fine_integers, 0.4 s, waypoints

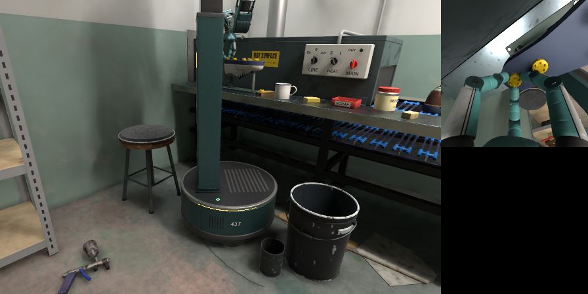R 43 508 884, -1 0 -100, -37 -93 0, 24, tips 0 -21 152, 18 10 152, -17 10 152. Base. Camera -197 -1219 910, 11 93 -35, 99 -11 3
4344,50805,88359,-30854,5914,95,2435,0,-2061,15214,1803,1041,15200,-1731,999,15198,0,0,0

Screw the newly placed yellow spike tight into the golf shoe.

4327,50800,88267,-26393,17116,100,707,0,-1361,14914,803,441,14700,-731,399,14698,36,-1,-4
